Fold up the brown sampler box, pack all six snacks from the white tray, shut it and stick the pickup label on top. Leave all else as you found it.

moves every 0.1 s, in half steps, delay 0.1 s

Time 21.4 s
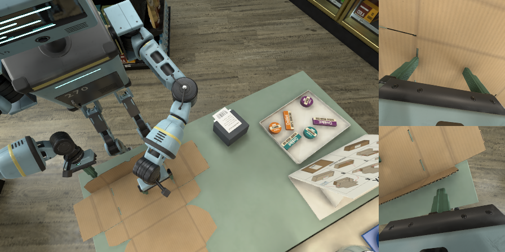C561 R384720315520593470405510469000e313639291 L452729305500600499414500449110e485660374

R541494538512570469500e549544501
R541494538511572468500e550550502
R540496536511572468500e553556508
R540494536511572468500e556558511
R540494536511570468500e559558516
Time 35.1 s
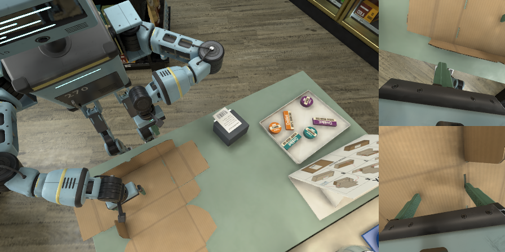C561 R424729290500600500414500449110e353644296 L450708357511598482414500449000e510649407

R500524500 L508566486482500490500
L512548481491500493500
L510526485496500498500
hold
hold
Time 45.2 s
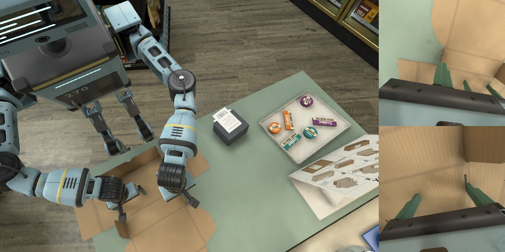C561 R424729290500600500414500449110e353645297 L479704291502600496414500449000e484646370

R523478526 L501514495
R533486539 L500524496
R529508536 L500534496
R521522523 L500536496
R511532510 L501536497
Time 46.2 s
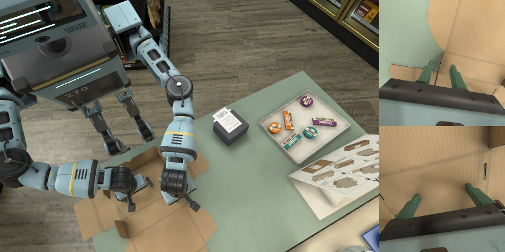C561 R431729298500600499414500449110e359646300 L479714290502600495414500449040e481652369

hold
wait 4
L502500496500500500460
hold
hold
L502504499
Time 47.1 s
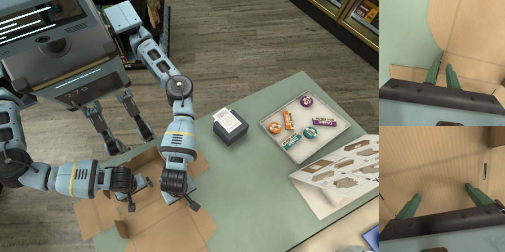C561 R431729298500600499414500449110e359646300 L479714290503600495414500449015e481652369

hold
hold
R499530503 L502502499499500498500
L499500503494498494500
L497496507485498490500e539488530
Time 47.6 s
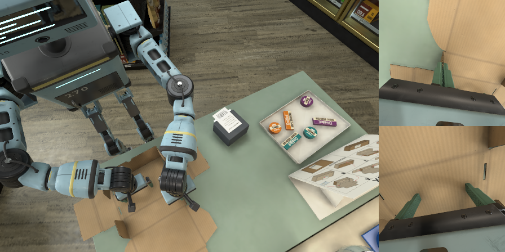C561 R431729298500600499414500449110e359646300 L479714290504600494414500450002e482651369

L496494512476500487500
L491492517473500486500
L488492523477498486500
L484494528486498492500
L478496534497500499500
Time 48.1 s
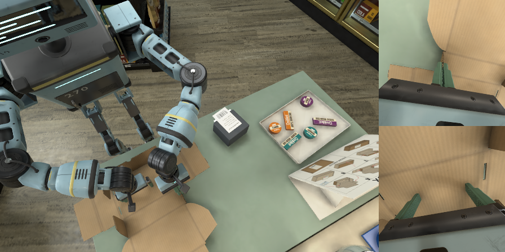C561 R431729298500600500415500448110e359646300 L477711295518594472414501449002e494648380

L473498537
R498530497 L470504539
L469514542
L470522544
L470532544
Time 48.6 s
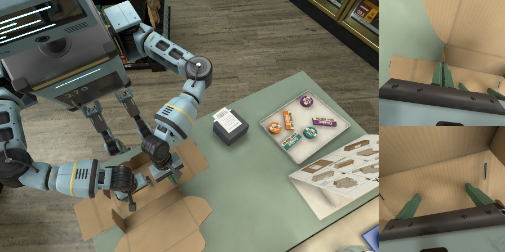C561 R431729298500600500415500447110e360646300 L471710304519593470415501448003e499647386

L471542541508502505500
L473550537
L478554529
R496514498498504497500 L485556521
R490488499491504493500e479468489 L489558513
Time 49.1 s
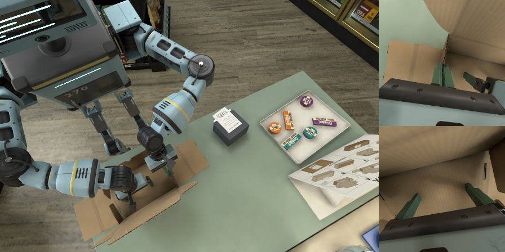C561 R431729298500600499415500448110e360646300 L465715314520593470415501447003e501650390

R485450502485502490500 L496548505
R484410500481502488500 L500532504
R474402499477500486500 L502520503507500500500
R456412489474500483500
R438438474471500482500
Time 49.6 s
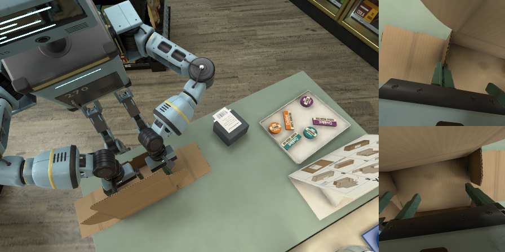C561 R425710298511598481414500449110e350631296 L464720315518594470414500449002e501653391

R423470460469500483500
R423490457472500484500
R436496464478500487500
R458498476486500492500
R482500490
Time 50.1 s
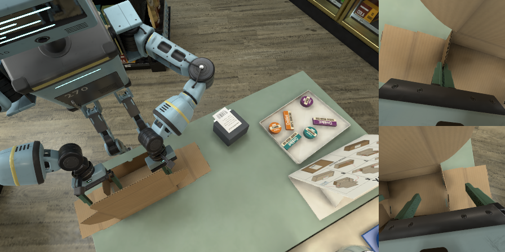C561 R406703289525587458414500449110e327622293 L464720315518594471414500449002e501653391

R498502497
hold
hold
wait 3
R502502496
hold
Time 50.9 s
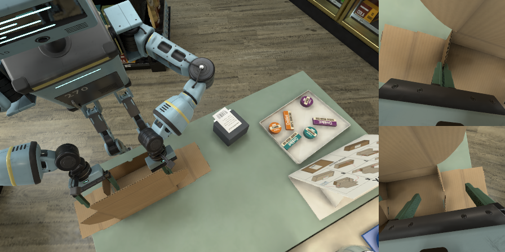C561 R405703289526587457414500449110e324622293 L464720315518594471414500449002e501653391

hold
hold
R500524504500506500460e516506500
R501548509500510500460 Le496498493
R501564506500506500460
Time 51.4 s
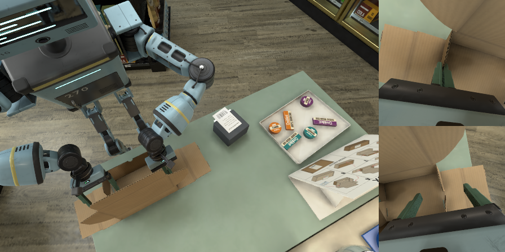C561 R405707289524587456413500451094e326623293 L464721315518594471414500449002e501653391

R502568499500502500460
R500568500501500502462
R502552499500500500500
R504536495
R507522489
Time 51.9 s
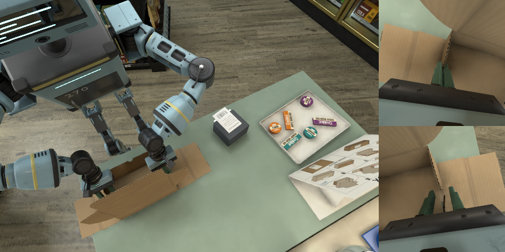C561 R406722289523587456412500453035e331633291 L464721315518594471414500449002e501652390

R512512481
R515512479
R517514478
R514514480
R508510486
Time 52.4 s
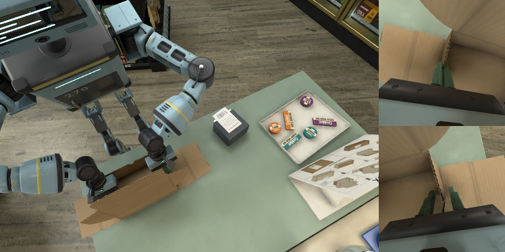C561 R409725285524587456412500453035e333636291 L464721315518594471414500449002e501652390

hold
hold
hold
R500506496500500500465 L502504496507500503500
L501498495508500505500
R501506497 L501498495
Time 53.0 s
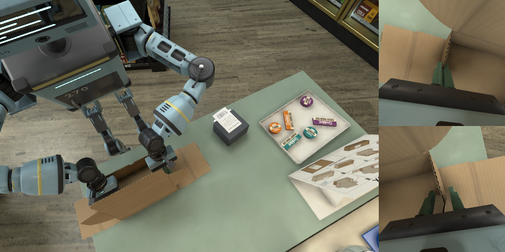C561 R410726284523587457412500453032e334637291 L464720315517595472414500449002e501652390

hold
R499504503
hold
hold
L502502499502500499523
hold
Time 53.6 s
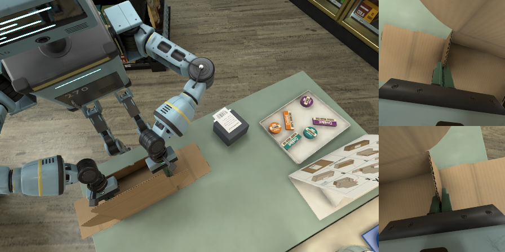C561 R410726283523587457412500453002e334637291 L464720315515595474414500449002e501652390

hold
L500500500500500500500
hold
hold
R500506500 L499484498
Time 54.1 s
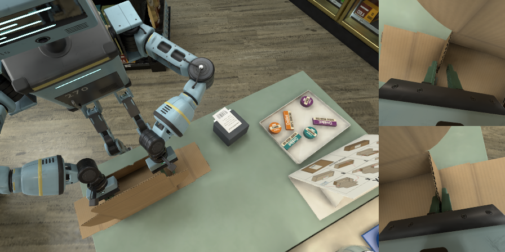C561 R410726284523587457412500453002e334637291 L464720315516595475414501449025e501652390

R500508500 L500456500
R500510500 L510436506504500502500
L527428519510502506500
L552444536518502510500
L577472554528504516500
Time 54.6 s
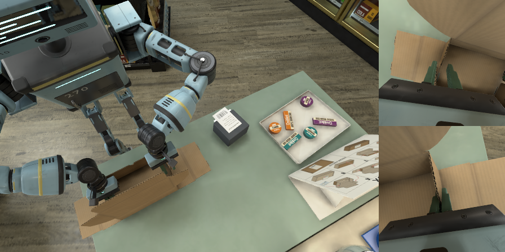C561 R410726284523587457412500453002e334637292 L467707316514596478414501450025e503645392

L592498564529506518500
L594518563525504515500
L588538557518502510500
L581554545
L569558538503500501500
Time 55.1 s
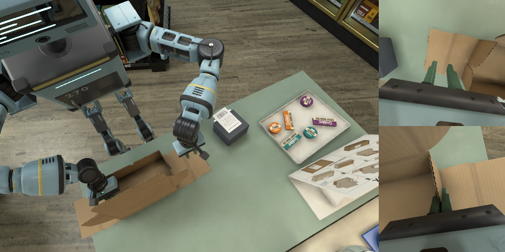C561 R410726284523587457412500453002e334637291 L490708332500600499412500453025e510645407

L554548528502500499500
L536532518
L516514507e502494508
Le501492502
hold
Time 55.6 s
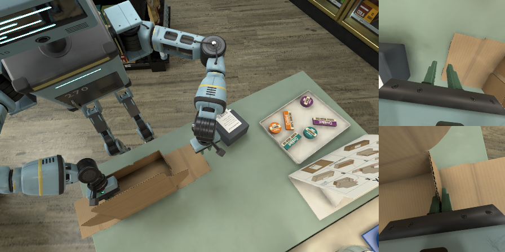C561 R410726284523587457412500453002e334637291 L502718339500600500412500453025e512648415

hold
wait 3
L499500498
hold
L500500500
hold
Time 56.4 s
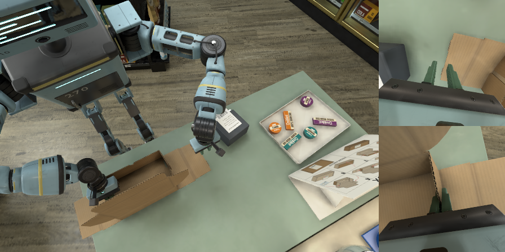C561 R410726284523587456412500453002e334637291 L502718339500600500412500453025e512648414

hold
L502522499500500500475
L504542500
L504548500
L502542499500502500500
L500536500
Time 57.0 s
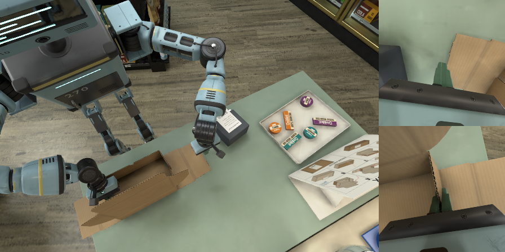C561 R410726284523587456412500453002e334637291 L503725339500600500412500453000e512651414

L502526499
L502514499
hold
hold
L491506493
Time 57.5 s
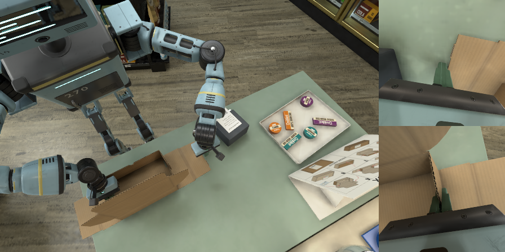C561 R410726284523587456412500453002e334637291 L503729339500600500411500454000e511653413

L485502490500498500500
L485502490
L492502495
hold
hold
L491498493
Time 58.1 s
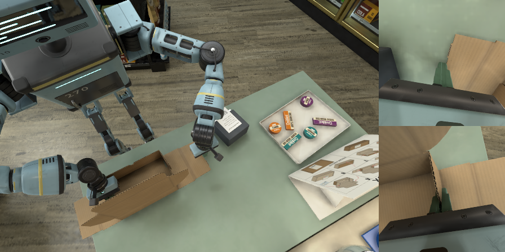C561 R410726284523587456412500453002e334637291 L501729338501600500412501453000e511653412

L490494492
L490486492
L490476494
L487464494497502507500
L484454489494502513500
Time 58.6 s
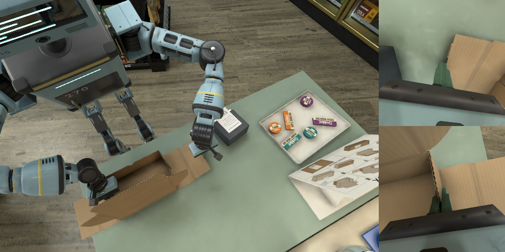C561 R410726284523587456412500453002e334637291 L500726338501600501412501453000e511652412

L480444486491500517500
L472438484490500518500
L462434479488500519500
L457434475489500521500
L448438471489500521500e499482491
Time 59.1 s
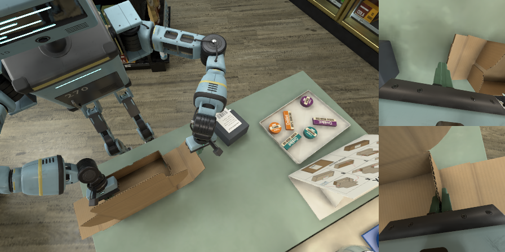C561 R410726283523587456412500453002e334637291 L494710335486599492413484453000e512648415

L440444466490500518500e497480483
L434450463492500514500
L434456463494500510500
L438470467495500508500
L451482473497500507500
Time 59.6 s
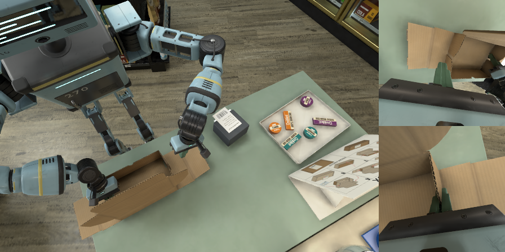C561 R410726284523587456412500453002e334637291 L477696326473595486416470455000e511644410

L502484499499500505500
L556486527498500504500
L582508544498500504500
L586534546499500505500
L581556542499500505500
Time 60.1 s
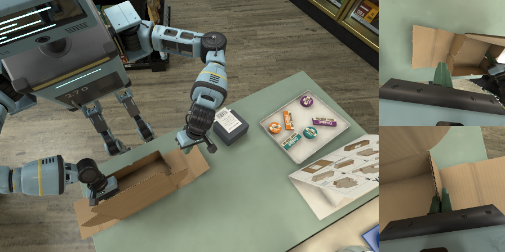C561 R410726284523587456412500453002e334637291 L485695330469594483417465456000e512645414

L575570539497500507500e507520547
L564582534497502507500
L553584526498500504500
L531556517
L510518506500500500500
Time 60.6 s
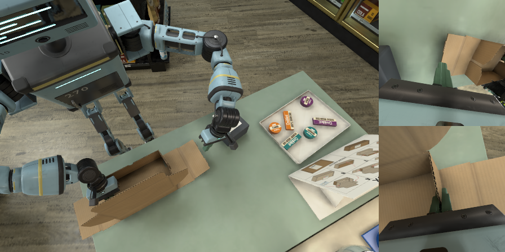C561 R410726284523587456412500453002e334637291 L503715339464591481419460457000e514652425

hold
L500500500500500500500
hold
hold
L496518498
L492536498502498499500
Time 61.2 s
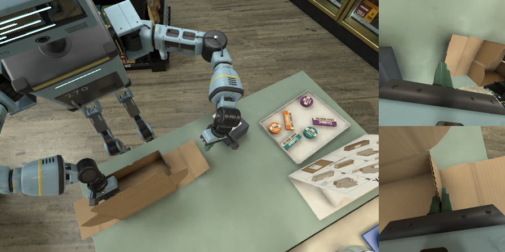C561 R410726284523587456412500453002e334637291 L503716340464591481419459457000e514652426

L489544497501498497500
L489544497501498497500
L491538496
L492528495
L490518494
